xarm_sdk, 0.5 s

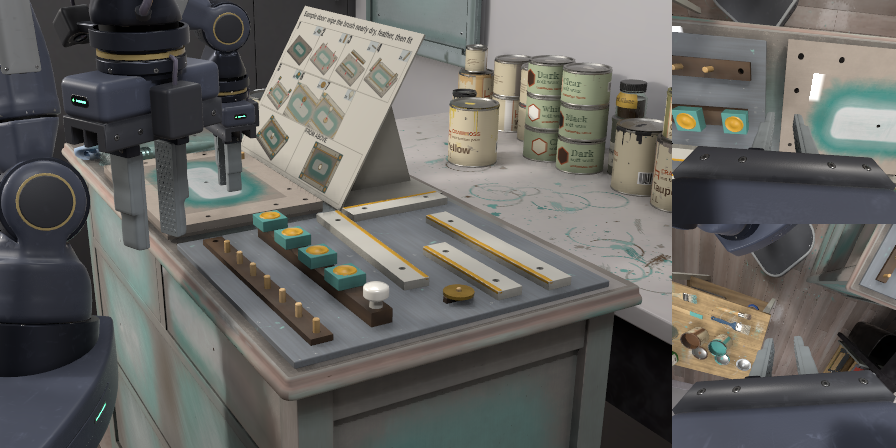R 353 -184 237, -1 0 -100, 50 86 -1, 26. L 247 425 80, 0 1 -100, -58 81 1, 24. Base. Camera 587 -814 480, -14 93 -35, 99 14 -1
right.set_servo_cartesian([352.7, -183.9, 237.3, -179.7, -0.2, 149.8])
right.set_gripper_position(203)
left.set_servo_cartesian([246.7, 424.8, 79.7, 179.3, 0.4, -144.6])
left.set_gripper_position(188)
base.move(0.0, 0.0, 0.0)

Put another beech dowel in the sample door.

right.set_servo_cartesian([352.6, -184.0, 237.3, -179.7, -0.2, 149.8])
left.set_servo_cartesian([267.5, 315.7, 77.5, 180.0, 0.1, -144.6])
base.move(0.0, -0.1, 0.0)
